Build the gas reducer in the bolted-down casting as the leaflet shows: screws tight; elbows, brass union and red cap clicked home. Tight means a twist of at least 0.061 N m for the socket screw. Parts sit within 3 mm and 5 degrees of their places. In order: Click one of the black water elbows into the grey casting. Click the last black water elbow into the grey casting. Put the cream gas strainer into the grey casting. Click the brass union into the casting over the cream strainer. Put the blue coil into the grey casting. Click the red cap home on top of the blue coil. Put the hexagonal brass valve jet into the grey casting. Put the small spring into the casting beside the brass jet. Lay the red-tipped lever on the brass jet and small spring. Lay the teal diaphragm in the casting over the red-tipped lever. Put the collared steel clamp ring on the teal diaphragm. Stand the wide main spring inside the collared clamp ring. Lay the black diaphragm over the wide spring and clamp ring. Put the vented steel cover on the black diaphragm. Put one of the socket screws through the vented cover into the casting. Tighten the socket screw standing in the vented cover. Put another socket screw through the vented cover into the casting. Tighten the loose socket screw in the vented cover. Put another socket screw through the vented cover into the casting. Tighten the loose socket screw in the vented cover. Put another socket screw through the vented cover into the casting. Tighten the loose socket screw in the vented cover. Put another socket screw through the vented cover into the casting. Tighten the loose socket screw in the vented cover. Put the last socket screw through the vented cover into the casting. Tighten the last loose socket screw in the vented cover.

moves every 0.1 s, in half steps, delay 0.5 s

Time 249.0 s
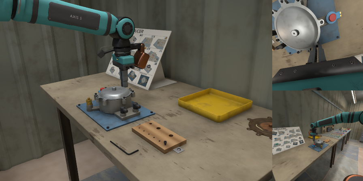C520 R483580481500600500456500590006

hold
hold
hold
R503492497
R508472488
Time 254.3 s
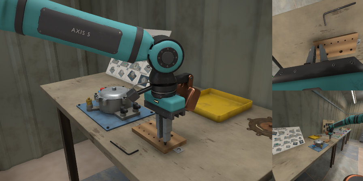C520 R513590391500600500444500583013

hold
R501500503
R502484501
R499466504500498500500
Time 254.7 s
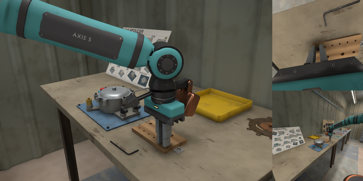C520 R513593391500600500444500583007

R489458517500490500500
R471460536500478500500
R447468565500460500500
R426472589500444500500
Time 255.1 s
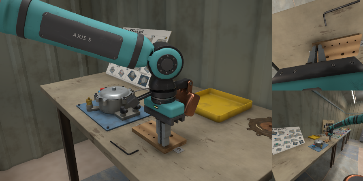C520 R513593391500600500444500583007

R407474613500430500500
R396474625500420500500
R390474630500416500500
R390474633501416502500
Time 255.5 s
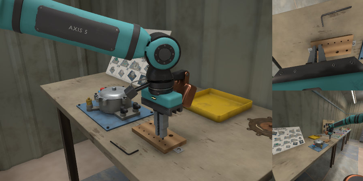C520 R511587394500600500439500579007

R389472633501416502500
R390474632501416502500
R396476623501420502500
R409478610500430502500
